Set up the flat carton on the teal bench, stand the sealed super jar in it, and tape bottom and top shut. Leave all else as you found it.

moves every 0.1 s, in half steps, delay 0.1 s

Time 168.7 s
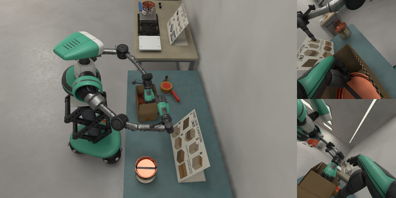C550 R530782475483564575487423563096t515488623i521606624m504607625r487607622l472605602e468789443 L513824508499600505482495598000t516459624i521446626m504444624r488449621l472448609e462768597

L498530499e496526500
L500518500
L499512502
hold
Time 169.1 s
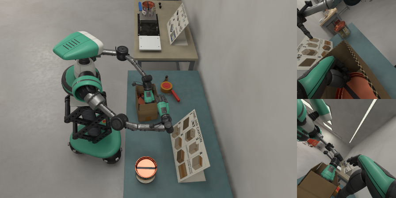C550 R530782475483564575486423563096t515488623i521606624m504607625r487607622l472605602e468789443 L513826508500600505482495598000t516459624i521446626m504444624r488448622l472448609e462771597

hold
L498510504t504476489i498518492
Lt501492497i499506498m500501500r500501500
L498508506t500501500i499500500m500499500r500499500l500499500
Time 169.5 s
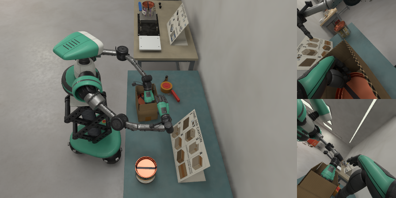C550 R530782475483564575487423563096t515488623i521606624m504607625r487607622l472605602e468789443 L513827508500600505482495598000t517460624i525446626m504443624r488448622l472448609e462771597

L497508507t499501500i497499500m500499500r500498500l500498500
L499506508500500500500t500501500i499498500m500498500r500498500l500497500
L499498508t500502500i499498500m500497500r500497500l500497500
L499468506t500506500i499494499m500494500r500493500l500494500
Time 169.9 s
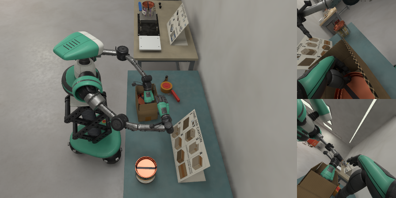C550 R530782475483564575487423563096t515488623i521606624m504607625r487607622l472605602e468789443 L513827509499600505483495598005t516462624i522443627m504441625r488445622l473445609e462771598

L500436504t499507500i500488499m500493500r500492500l500490500
L499422502i499493498m500496500r500493500l499491500
L497420501i500498499m500500501l500494500
L499420502i500503500m500502501r499499500l500498500e501458498
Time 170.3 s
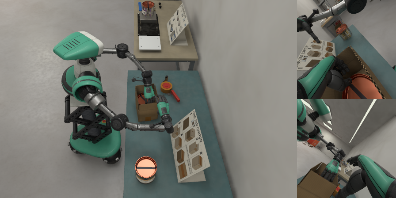C550 R530782475483564575487423563096t515488623i521606624m504607625r487607622l472605602e468789443 L513812510500600505482495598019t515468624i521434625m504435625r488437622l472435609e462765600

L499422502e502456494
L500422500e498460495
R498504506 L498428504t500501501l500501500e497458497
R489526530500502500500 L497452518500486500500t500500501i500501500m500501500e492460523
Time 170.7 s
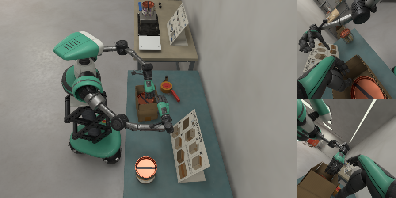C550 R530783476483564575487423563096t515488623i521606624m504607625r487607622l472605602e468789443 L513795511500600505481495598018t515469624i521437626m504437626r487437622l473435609e462755599

R482556558500504500500 L493486532500470500500t500501500r500501500
R478568571 L493498541498462499500t500499500i500501500
R477568573501504498500 L493498543498462499500t500499500i500501500m500501500l500501500
R476568572501504498500 L493498541500462500500
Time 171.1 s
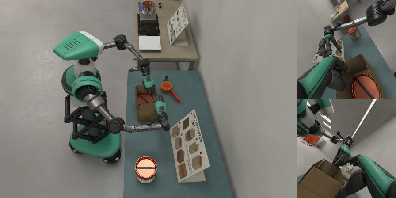C550 R526796489485565575488424563096t515488623i521606624m504607625r487607622l472605602e460802443 L512794518499600504458496591016t515469625i521438626m504438626r487438622l473436609e459750610

R477564564500504500500 L492498538500462500500t500499500i500501500r500501500
R485540539 L492500538500462500500t500499500m500501500
L493498541498462499500t500498500i500501500l500501500e478466536
R499500502 L493498541498462499500t500499500m500501500e478466532
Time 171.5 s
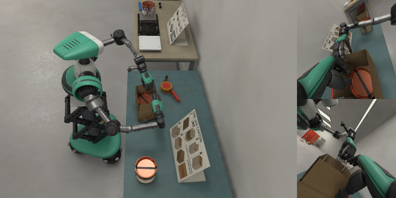C550 R523805498487565575489424564096t515488623i521606624m504607625r487607622l472605602e455808444 L510794527499600503434497575014t515467625i521439626m504439626r487439622l473436609e455745619

L492498540500462500500t500498500i500501500r500501500
L492500540500462500500t500499500m500501500
L494500539500462500500t500498500i500501500l500501500
L494498539500462500500t500500499m500501500
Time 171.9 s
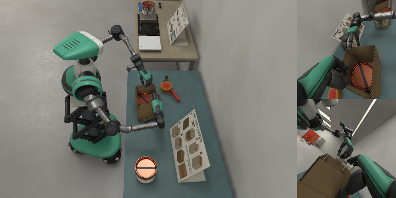C550 R523805498487565575489424564096t515488623i521606624m504607625r487607622l472605602e455808444 L509794535499600502416498554011t515466625i521440626m504440626r487439622l473437609e451740624

L493498541500462500500i500501500m500501500r500501500l500501500
L492498540501462498500
L493500541501462498500r500501500l500501500e485480511
L494498539500462500500t500497499i500503499m500501499e486480507
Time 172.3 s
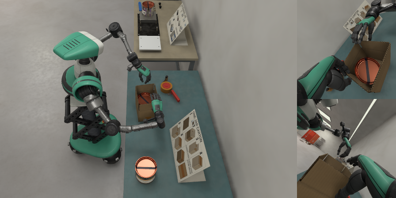C550 R523805498487564575489424564096t515488623i521606624m504607625r487607622l472605602e455808444 L507793545499600501403499524010t515466624i521441626m504441625r487440622l473439609e448736628

L494498539500462500500t500500501i500501500m500501500r500501500l500501500e488486508
L492498538500462500500t500499500i500502499e489486506
L492500538500462500500t500494499i500504499m500502500r500501500l500501500
L493498541500462500500t499500500i499500500m500501500
